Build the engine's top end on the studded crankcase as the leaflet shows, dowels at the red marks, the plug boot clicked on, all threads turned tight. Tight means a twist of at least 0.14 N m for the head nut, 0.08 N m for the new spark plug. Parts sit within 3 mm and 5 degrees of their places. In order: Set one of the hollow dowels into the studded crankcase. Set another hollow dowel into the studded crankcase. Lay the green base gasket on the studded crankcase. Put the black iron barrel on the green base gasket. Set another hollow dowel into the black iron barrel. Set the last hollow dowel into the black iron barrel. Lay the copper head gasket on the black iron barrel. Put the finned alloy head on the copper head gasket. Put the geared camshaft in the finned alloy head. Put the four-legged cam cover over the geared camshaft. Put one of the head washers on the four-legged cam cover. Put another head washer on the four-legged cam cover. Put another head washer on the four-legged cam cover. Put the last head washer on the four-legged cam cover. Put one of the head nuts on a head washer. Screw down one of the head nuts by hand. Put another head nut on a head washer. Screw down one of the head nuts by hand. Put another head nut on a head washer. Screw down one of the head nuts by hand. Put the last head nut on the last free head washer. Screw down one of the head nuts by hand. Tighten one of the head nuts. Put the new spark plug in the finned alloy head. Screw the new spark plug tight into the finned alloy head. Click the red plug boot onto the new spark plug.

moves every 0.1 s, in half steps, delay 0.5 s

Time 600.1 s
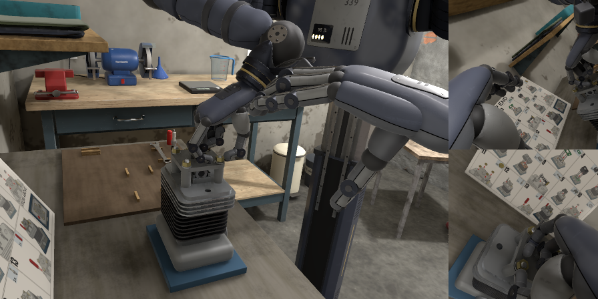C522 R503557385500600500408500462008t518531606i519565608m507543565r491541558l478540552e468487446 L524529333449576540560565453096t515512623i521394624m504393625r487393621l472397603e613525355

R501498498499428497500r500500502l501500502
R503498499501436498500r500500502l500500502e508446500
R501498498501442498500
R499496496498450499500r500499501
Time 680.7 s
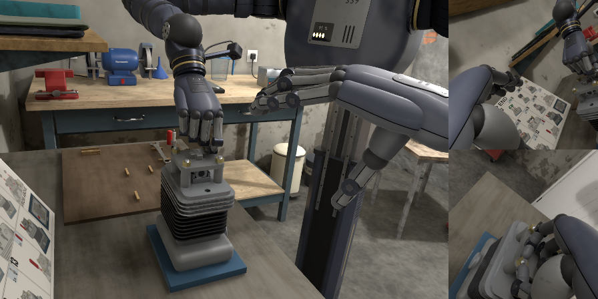C522 R497557398500600500538500408000t518537605i519560608m506545563r490542556l478542551e448492488 L524529334449576540560565453096t515512623i521394624m504393625r487393621l472397603e613525355

R490500497500526500500
R490500497
hold
Rt503517491i503481486r499501500
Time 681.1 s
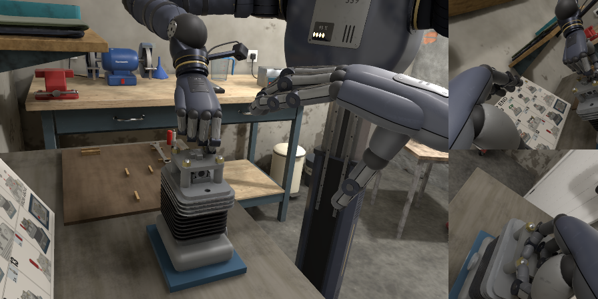C522 R497557398500600501527500404000t518537605i519560608m506545563r490542556l478542551e448493489 L524529334449576540560565453096t515512623i521394624m504393625r487393621l472397603e613524355

Rt502513493i502485490
Rt500504498i500494497r501500500
Rt501499500i501501500r501499500
Rt501498501i501502500
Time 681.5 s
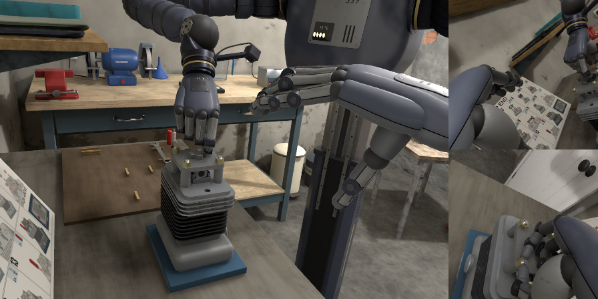C522 R497557398500600500509500400000t518537606i520560608m506545563r490542556l478542551e449495488 L524529334449576540560565453096t515512623i521394624m504393625r487393621l472397603e613524355

Rt501496501i501504500
Rt500495501i500506500
Rt500494501i499507500m500499505r499499504l500499504
Ri498507500m500500506r500498506
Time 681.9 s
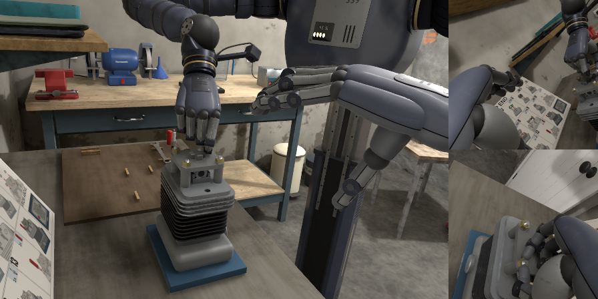C522 R497557398500600500510500401001t517537606i518560609m506545563r490543556l478542551e449495488 L524529334449576540560565453096t515512623i521394624m504393625r487393621l472397603e613524355

Rt499498499i497506500m500500507r500499504l500499503
Rt500499499i497506501m500500506r500500502l501498503
Rm500499505r500500502l501498503
Ri497505501
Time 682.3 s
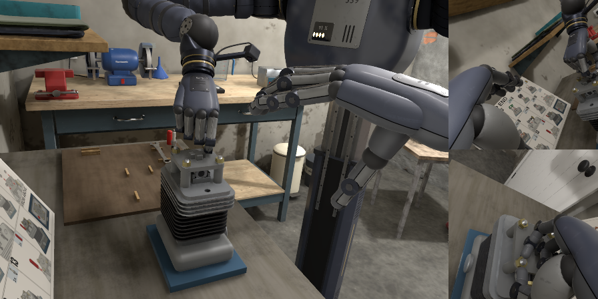C522 R496557398500600500509500400005t518533607i520561608m506545563r491542556l478542551e449495488 L524529334449576540560565453096t515512623i521394624m504393625r487393621l472397603e613524355

Ri496504501r500500502l500500502
Ri497503502r499500502
hold
Ri497502503r500500502l500500501
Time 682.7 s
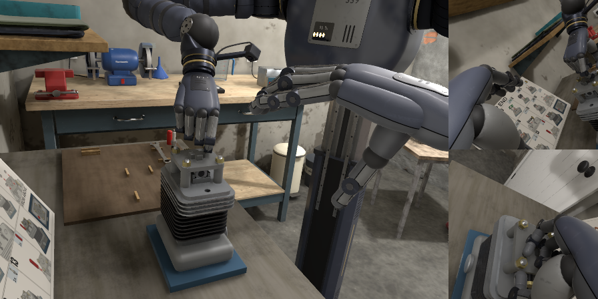C522 R497557399500600500509500400010t517529607i519564607m506544570r491541561l478540555e449495488 L524529334449576540560565453096t515512623i521394624m504393625r487393621l472397603e613524355

hold
hold
Ri497502502
hold
hold
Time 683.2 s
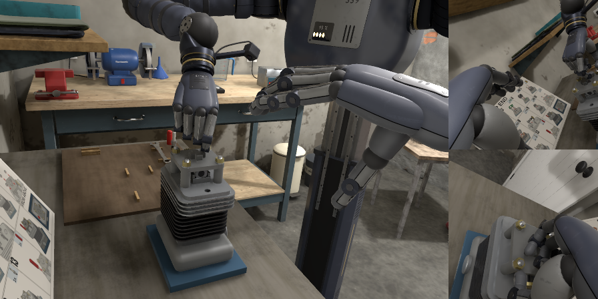C522 R496556398500600499509499400011t518528606i517566607m507543574r490540565l479539559e449495489 L524529334449576540560565453096t515512623i521394624m504393625r487393621l472397603e613524355

hold
Ri497502502
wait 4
Ri498501502
hold
R495512503504492501500i499500501
R495512503504478499500
R495512503504458499500i499500500
R497512501504442499500e499470491
R500508500503434499500e501474484
R501502496500432500500
R505502497500432500500e507530479
